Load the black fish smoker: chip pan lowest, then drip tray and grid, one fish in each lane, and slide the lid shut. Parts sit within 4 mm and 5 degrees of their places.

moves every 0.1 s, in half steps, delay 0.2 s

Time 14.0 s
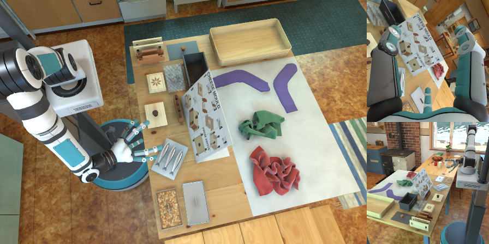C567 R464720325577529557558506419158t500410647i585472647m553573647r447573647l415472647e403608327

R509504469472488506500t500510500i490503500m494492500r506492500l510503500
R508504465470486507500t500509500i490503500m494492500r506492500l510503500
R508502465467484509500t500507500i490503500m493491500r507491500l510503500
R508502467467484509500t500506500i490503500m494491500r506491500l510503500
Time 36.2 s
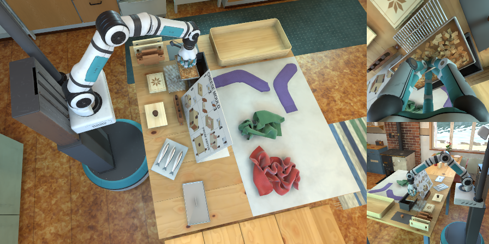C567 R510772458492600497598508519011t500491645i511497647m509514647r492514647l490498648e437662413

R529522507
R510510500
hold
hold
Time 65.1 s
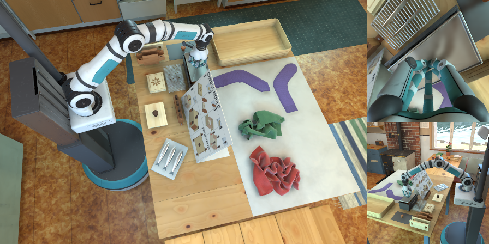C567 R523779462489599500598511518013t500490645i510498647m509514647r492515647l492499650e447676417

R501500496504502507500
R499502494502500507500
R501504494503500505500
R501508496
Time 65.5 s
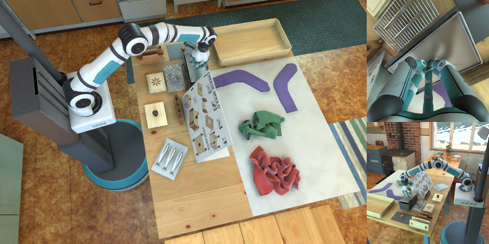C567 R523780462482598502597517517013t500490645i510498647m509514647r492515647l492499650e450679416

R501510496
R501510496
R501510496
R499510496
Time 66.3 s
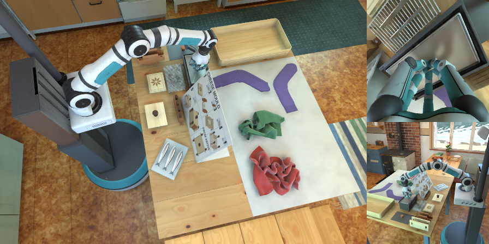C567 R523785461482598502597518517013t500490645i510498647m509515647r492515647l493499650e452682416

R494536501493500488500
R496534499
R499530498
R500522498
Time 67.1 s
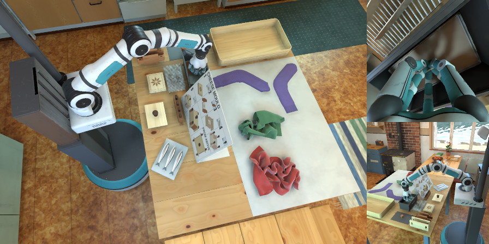C567 R523797462488599497598513516013t500490645i509498647m508514647r492515647l492499650e452685420

R501498496498500508500t500492500i510499500m503500499l487499497
R500498498498500508500t500497501i507498500r498499500l492498496
Rt500501501l497497495
Ri501498500l500497497
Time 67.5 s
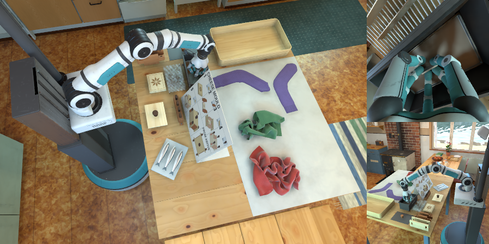C567 R523797462482598496597519516023t500478645i519496647m510515646r490516646l479497648e454689420

Rt500502500i498500500l502498499
Rr499498499l503500502
Rt500501500i497501500l503501502
Ri498500500
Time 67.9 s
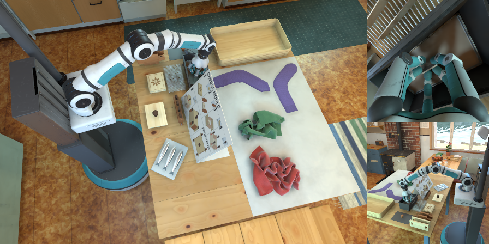C567 R523797462480598496597520516022t500480646i520494647m511515646r489515647l479494645e455691420

Rt500501501m499500501r500499500
Rl501500500
Rt500501501i499500500r501499500l502499500
R499498494t500501500
hold
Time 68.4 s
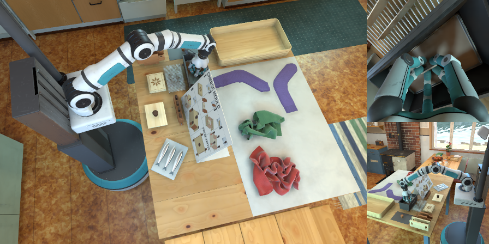C567 R523797462480598496597520516021t500481647i518495647m511515647r488514647l482495647e455691420

hold
hold
R499472498
R499444498502500499500
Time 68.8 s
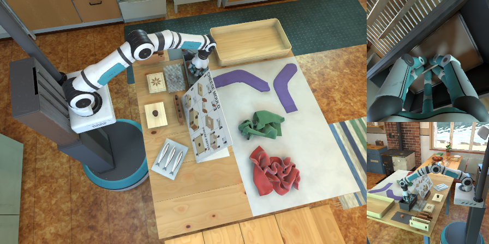C567 R523797461480598496597520516020t500482647i517494647m510515647r489514647l483494646e455691420

R497414497503500495500
R493402496504500493500t500499500i501500500m501501500r499502500l498500500
R475408492507500489500t500495500i505498500m503504500r497505500l495499500
R454424485508500483500t500492500i508497500m505507500r495508500l492498500
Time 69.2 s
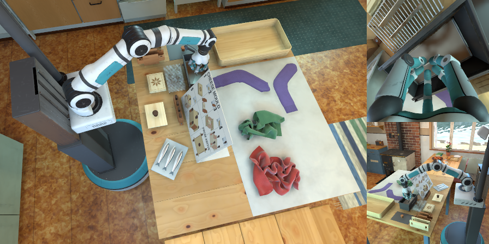C567 R523784461483598497597517517020t500482647i517494647m510515647r489514647l483494646e452684418

R435448480509500478500t500489500i510497500m507509500r494509500l490497500
R423474477512500476500t500489500i511496500m507510500r493510500l489496500
R418494474514498475500t500489500i512496500m507510500r493510500l488496500
R414498473515498473500t500492500
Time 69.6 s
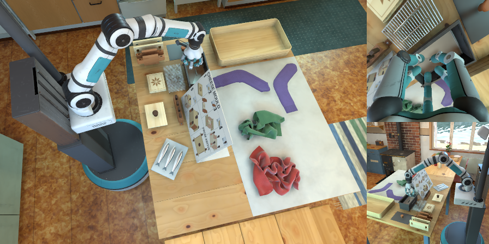C567 R513771459497600504598503517038t500473647i525492647m515522647r484521646l475492646e439664412

R408500474513498470500
R404506473513498470500
R406514471515498473500
R424522475511500482500
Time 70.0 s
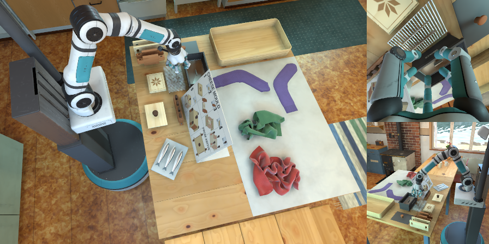C567 R495771454518597514596480518057t500463647i535488647m521530647r479530646l465489646e419647403

R446526483504500491500
R471520491
hold
R499500496
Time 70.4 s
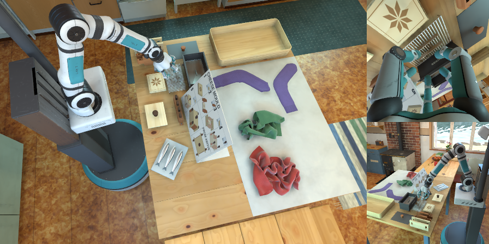C567 R481776450529593520593467517058t500463647i535488647m521530647r478530646l465489646e407642398

hold
hold
hold
R506508501497500505500
R513516505493500513500
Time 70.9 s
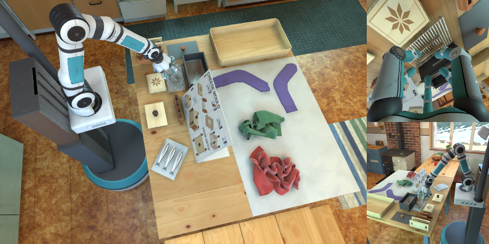C567 R481776450529594520593468517058t500463647i535488647m521530647r478530646l465489646e407642398

R522528511488500518500
R528534513484500523500
R531540516482500524500
R532544514482500524500
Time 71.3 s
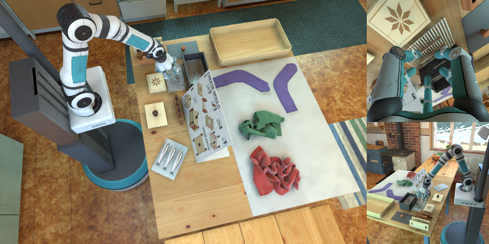C567 R483780451522596515595476518058t500463647i535488647m521530647r478530646l465489646e413644402

R526548512485500521500
R519552509490500516500
R509550504496498509500
R502544499
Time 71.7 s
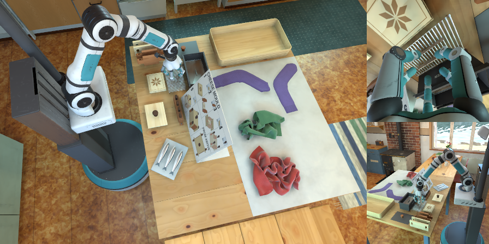C567 R489790454504600502598496520058t500463647i535488647m521530647r478530646l465489646e428655412

R499534498500500498500
R499524498
hold
R499502498
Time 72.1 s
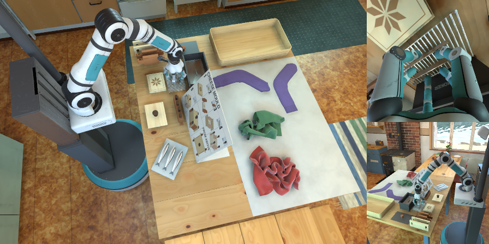C567 R491800455500600500598500521058t500463647i535488647m521530647r478530646l465489646e434661416

hold
Rt500504500i497501500m498496500r502498500l503501500
Rt500505500i495501500m497495500r502496500l504501500
Rt500505500r502496500
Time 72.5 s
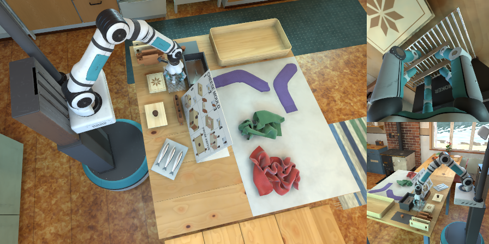C567 R491801455500600500598499521058t500463647i535489647m521530647r478530646l465489646e435662416

Rt500505500i495501500m497495500r502496500l504501500
Rt500505500i495502500m497495500r503497500l504501500
Rt500505500i495502500m497495500r503497500l504501500
Rt500500499i495502500m496495500r503497500l504501500
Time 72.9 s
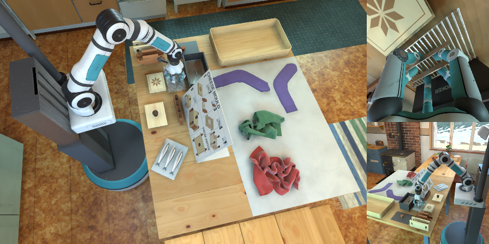C567 R491801455501600500598499521046t500469647i530490647m518525647r481526646l469490646e435662416

Rt500499499i495502500m499499499r503496500l504501500
Ri495502500l504501500
Ri495502500m500500499r503496500l504501500
Ri495502500r499500500l504502500
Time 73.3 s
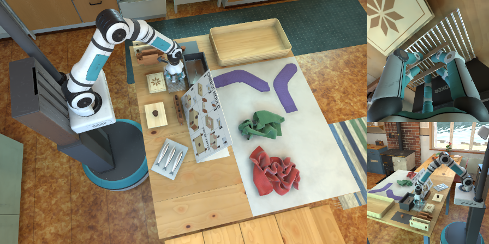C567 R491801455501600500598499521041t500469646i524492647m516522647r484522647l474491646e434662416

Rt500499500i495501500r499500500l504502500
Ri495501500l504502500
Ri495502500l505501500
Ri495502500l505501500
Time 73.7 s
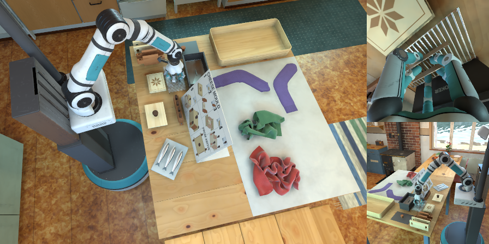C567 R491801455501600500598499521042t500468646i519494647m516523647r484522647l478493647e435662416

Ri495502500l505501500
Ri495502500l505502500
Ri495502500l505502500
Ri495502500l505502500
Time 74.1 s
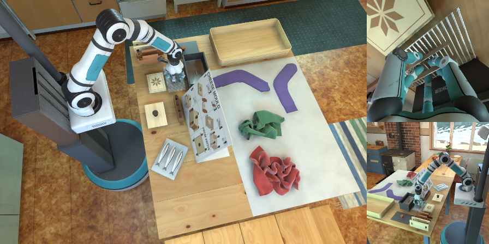C567 R491801455500600500598500521042t500468646i513496647m516523647r484523647l483494647e435662416

Ri494502500l505502500
Ri493502502l505502500
Rl506502500
Rl507502501
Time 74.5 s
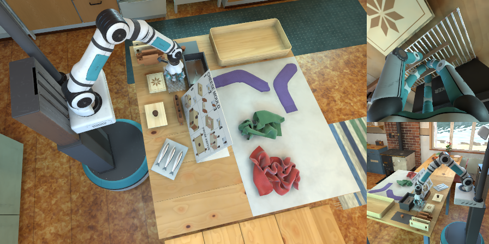C567 R491801455500600500598500521042t500468646i507498647m516523647r484523647l489496647e435662416

Ri498500499m499499499r501498499l507502501
Rt500505498i491503494m495493496r505492496l509502493
Rt500510496i483505489m491487493r509487493l514504487
Rt500513495i478506486m489485492r511484491l518505484
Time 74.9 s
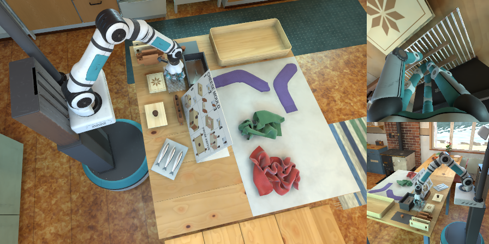C567 R491801455500600500598500521042t500468646i505499650m516522646r484522647l493498650e434662416

Rm492487493r509486492l518504486
Rt500513495m494488494r507487493
Rt500512495m496489495r505488494
Rm497488495
hold
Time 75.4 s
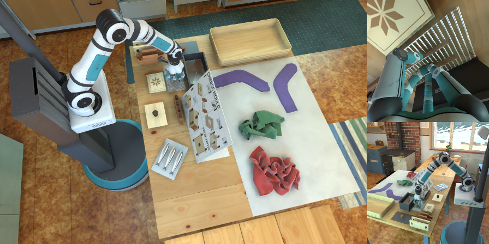C567 R491801455500600500598500521034t500469646i503504648m511519644r489519645l493500646e435662416

Rr504487494
R499492498
R499476498
R500450500t500513495m498488495r503487494
R500426500
R499406498t500514494m499488495r502487494l516504489
R500394498
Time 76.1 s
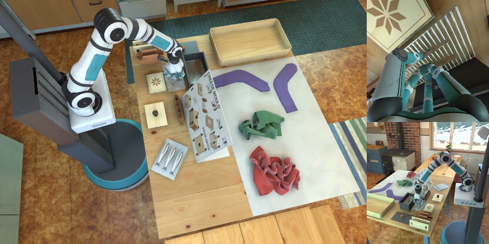C567 R491796455500600500598500521034t500468646i503504648m512518644r489518645l494499645e432660415

R516394500r501487495
R544406506
R573436511500502502500
R595470515m500488495r500487495
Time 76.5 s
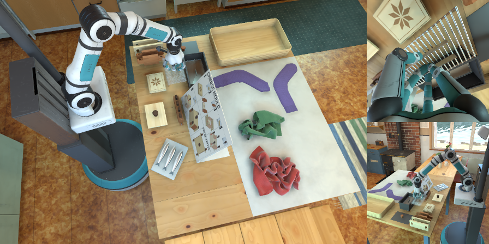C567 R492775455501600500598499521034t500468646i503504648m512518644r488518645l494499645e424652409

R605496515500502500500
R603508515500502500500
R587516513
R564524509m501487495r499487495
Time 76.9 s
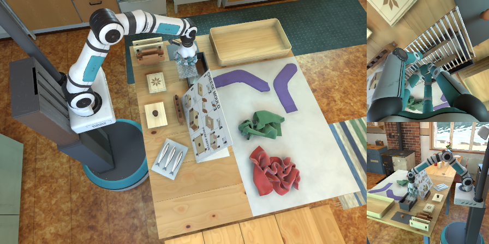C567 R511767459500600500598500519034t500468646i503504648m512517644r488517645l494499645e433659411

R536520505
R515508499
hold
R499498498500500498500m502487496r498487495
